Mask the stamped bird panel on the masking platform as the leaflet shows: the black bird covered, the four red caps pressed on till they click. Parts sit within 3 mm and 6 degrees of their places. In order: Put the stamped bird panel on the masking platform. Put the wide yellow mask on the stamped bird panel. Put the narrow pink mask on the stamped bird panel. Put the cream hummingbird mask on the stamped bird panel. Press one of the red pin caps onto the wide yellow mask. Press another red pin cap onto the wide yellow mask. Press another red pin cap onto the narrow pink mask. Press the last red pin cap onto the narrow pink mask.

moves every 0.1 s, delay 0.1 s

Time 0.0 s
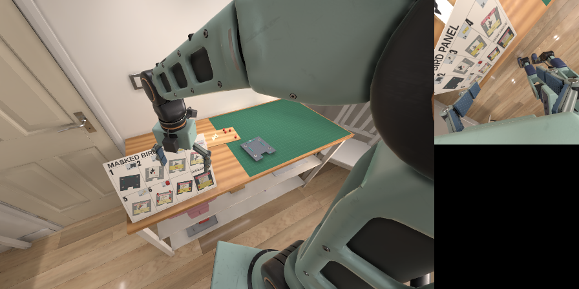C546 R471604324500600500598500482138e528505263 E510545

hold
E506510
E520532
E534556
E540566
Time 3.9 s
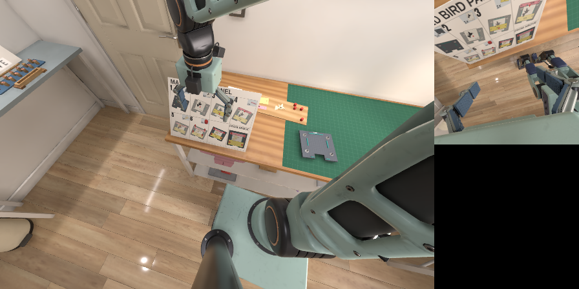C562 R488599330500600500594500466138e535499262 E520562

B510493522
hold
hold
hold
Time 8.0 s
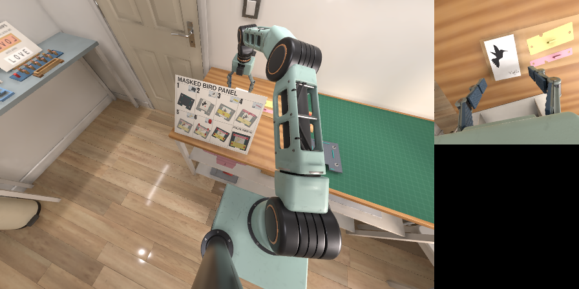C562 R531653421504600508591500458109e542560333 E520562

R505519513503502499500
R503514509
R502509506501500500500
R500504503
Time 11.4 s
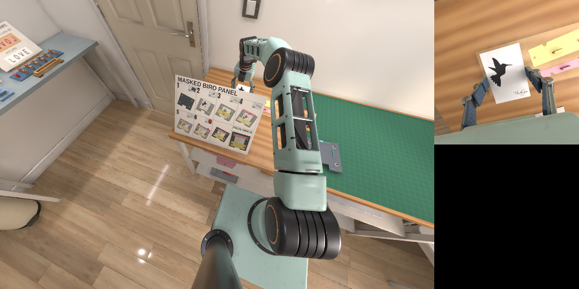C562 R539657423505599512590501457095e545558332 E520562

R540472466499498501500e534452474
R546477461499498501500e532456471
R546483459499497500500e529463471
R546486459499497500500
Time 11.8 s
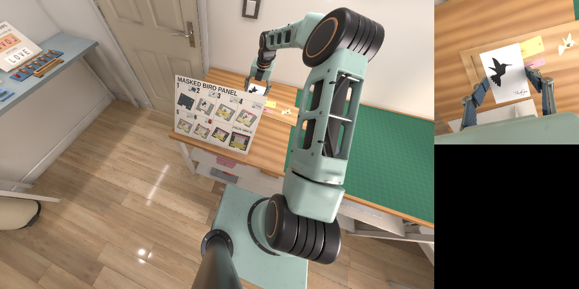C562 R557646407504599513592501460094e559537319 E520562

R547488457499497500500
R546490456498498500500
R544493455498498500500
R543495453499497500500
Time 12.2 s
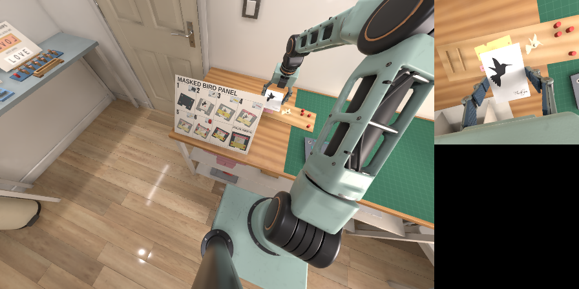C562 R577642387504599512593501464094e569525304 E520562

R543497451499497500500
R541499451499497500500
R541503451499497500500
R541506451499497500500
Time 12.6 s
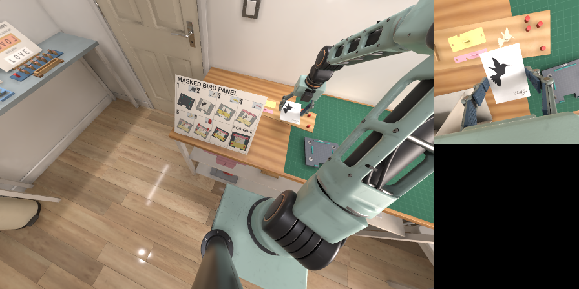C562 R596641366503599512595501469094e576518290 E520562

R542508452499497500500e519495471
R541509453499498500500e520498473
R542511453499498500500
R541513455500498500500
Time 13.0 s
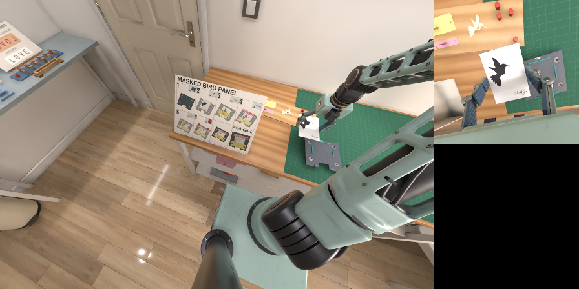C562 R614645345503599512596501472094e585516278 E520562

R537515459500498499500
R534517462499498499500
R528519469
R522521477500499500500
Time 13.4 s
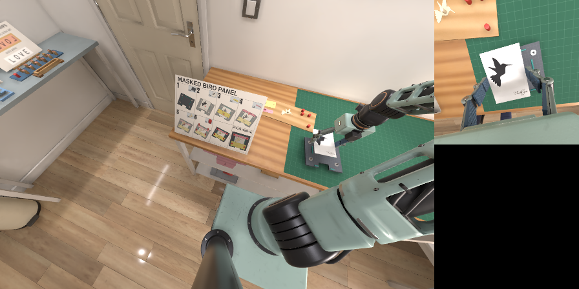C562 R629653329503599512597500475094e593519270 E520562

R513521485
R507518492
R503513497
R501508500
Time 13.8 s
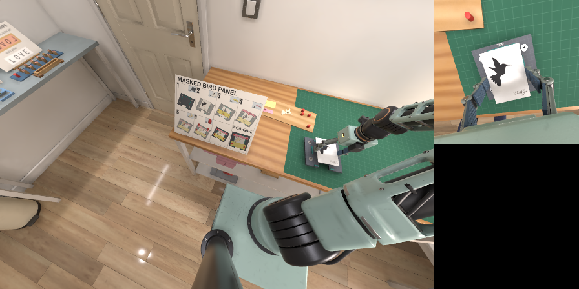C562 R633661324503599512597500476094e598524270 E520562

hold
hold
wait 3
R500502500
R501504500
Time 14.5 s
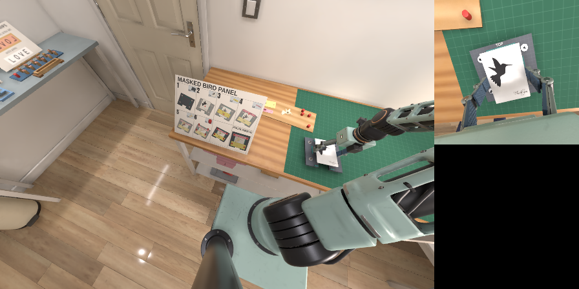C562 R633662324503599512597500476094e599524270 E520562

R501505500500501500500
R500505500
R500506500
R500506500
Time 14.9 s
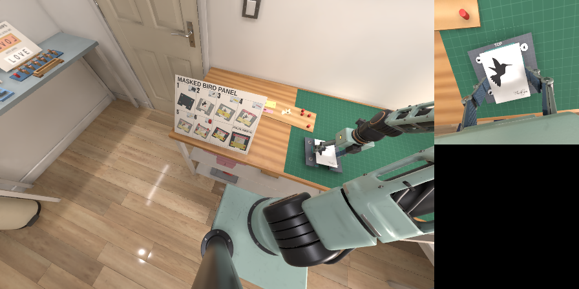C562 R633664324503599512597500475094e600526271 E520562

R500505500
R500505500
R500505500
hold
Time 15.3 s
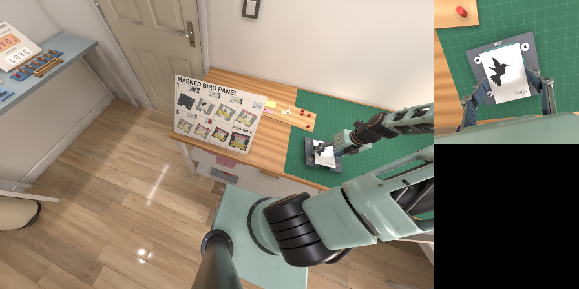C562 R633666324503599512597500475094e601527272 E520562

R500501500
R500500500
hold
hold
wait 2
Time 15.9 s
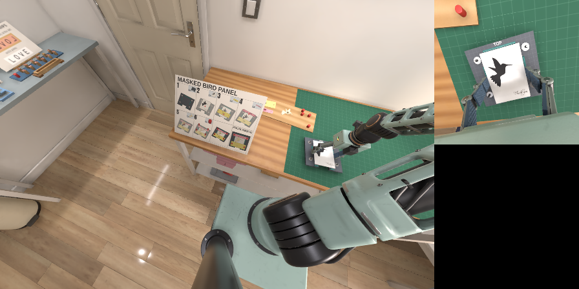C562 R633667324503599512597500475094e601527272 E520562

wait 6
R500500500500500500510
R500500500500500500505
hold
hold
R500497500
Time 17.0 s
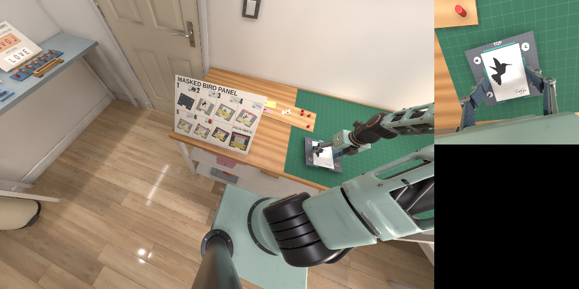C562 R633667324503599512597500475099e601527272 E520562

R500487500
R497477505500500500460
R488470517500500500460
R479469532500500500460
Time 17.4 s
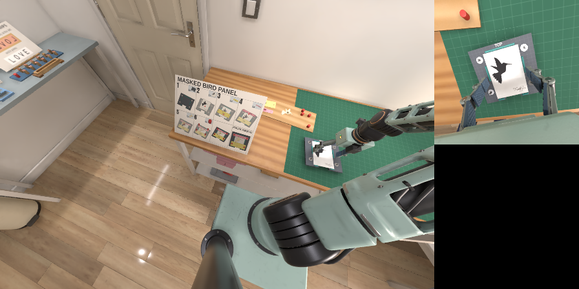C562 R632660326503599512597500475088e596522271 E520562

R471478544500501500460
R465488551500501500469
R463495554500501500500
R464498555500501500500
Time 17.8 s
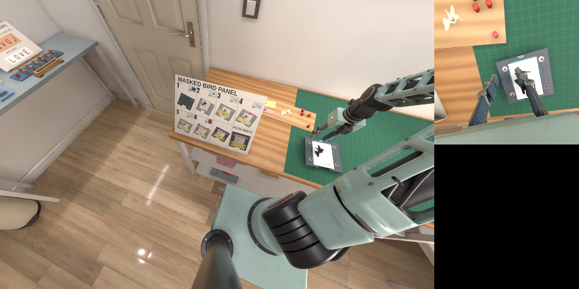C562 R619651346503599512596500474038e587521283 E520562

R464499554500501500500
R463499555501501500500
R463499554501501500500
R463499554501501500500
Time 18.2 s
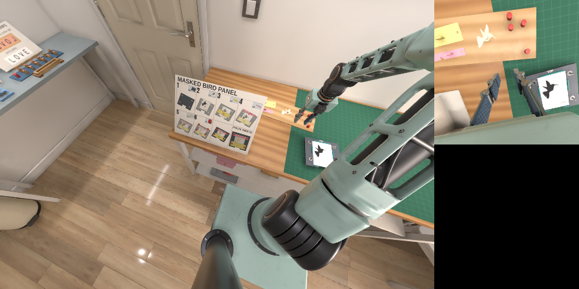C562 R603651369503599512596500472038e580526298 E520562

R464500555501501500500e485520532
R465500554501501500500e484523532
R464500554501501500500e481526533
R465502551501501499500e481527531
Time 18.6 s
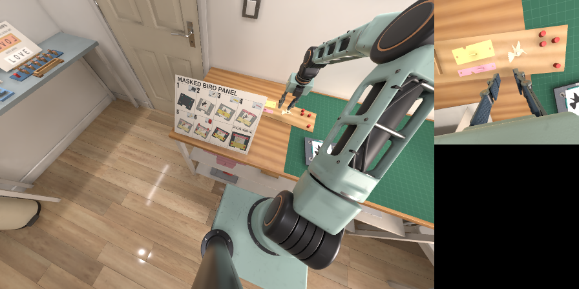C562 R587650393503599512596500470038e573536313 E520562

R468506547e481530530
R475512537501501500500
R483517526
R490520516
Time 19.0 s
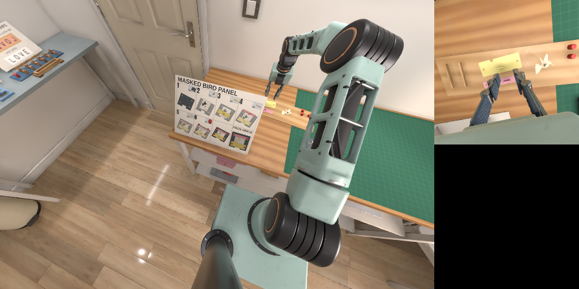C562 R574654412504599511595500469038e566550324 E520562

R496518507
R499513502
R501506500
hold
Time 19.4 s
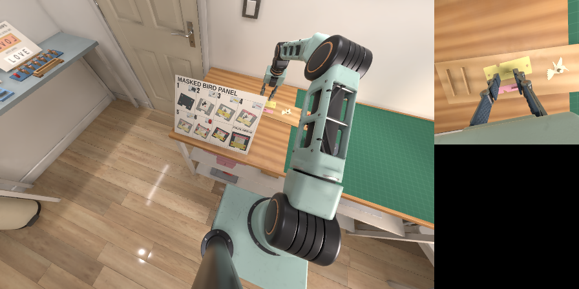C562 R572661415504599512595500469038e565554327 E520562

hold
hold
hold
R501509499
R502517498
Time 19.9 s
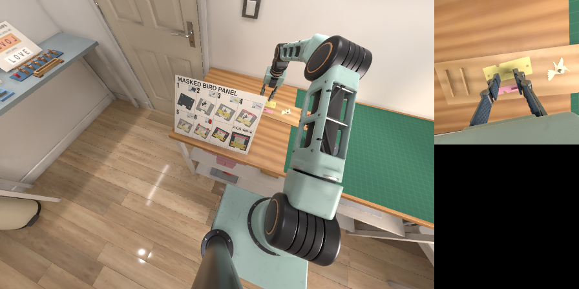C562 R572661415504599513595500469037e565555327 E520562

R501518498
R500512500
R500507500
hold
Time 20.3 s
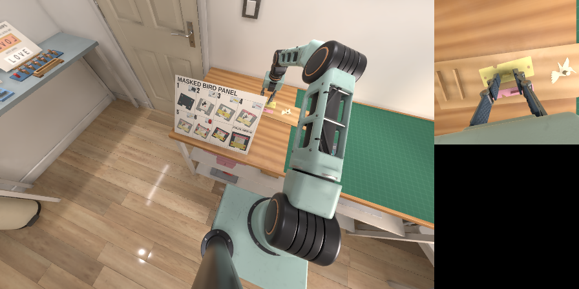C562 R573668414504599512595500469038e565558328 E520562

R500500500
R500500500500501500479
hold
hold
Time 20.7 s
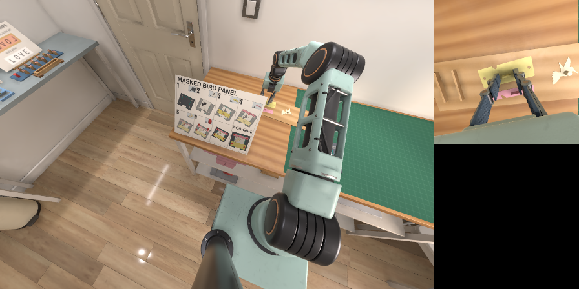C562 R573668414504599512595500468038e565558328 E520562

hold
hold
hold
hold
hold
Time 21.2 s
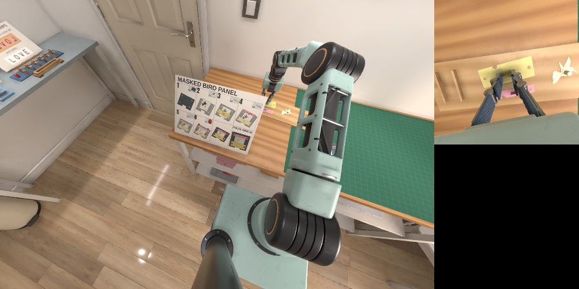C562 R573668414504599512595500468023e565558328 E520562

hold
hold
R500495500500500500504
R500489499
R504480493
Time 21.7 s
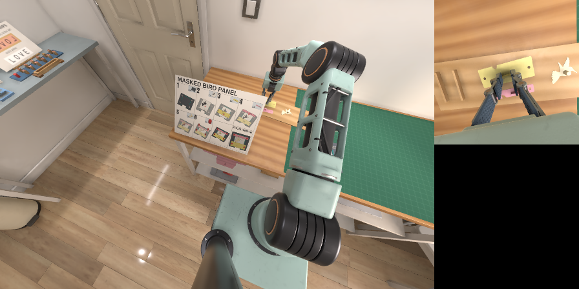C562 R573666414504599513595500468023e565556327 E520562

R508474485
R516472473500499500500
R522475462
R527482452499499501500
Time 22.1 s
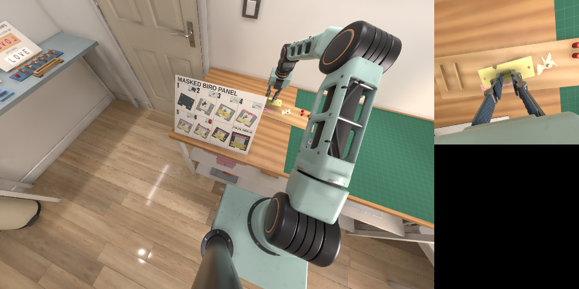C562 R579655403504599514595500469023e569541318 E520562

R529490447499499501500
R531495445
R532496444499499500500e519475464
R530497446499498500500
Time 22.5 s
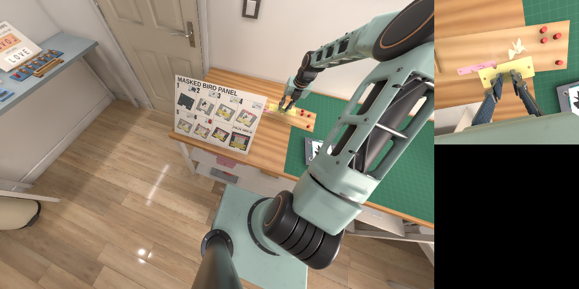C562 R593652379504599514595500470023e577527302 E520562

R531498446
R531497445499499501500
R531497445
R532498444499499500500
